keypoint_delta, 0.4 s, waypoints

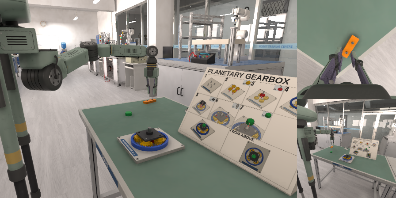R 19 278 1172, 0 100 -1, -95 0 30, 24. Base. Camera 354, 0 27 96, 100 0 0

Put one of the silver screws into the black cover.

R503546506501500507499500499 B500500500
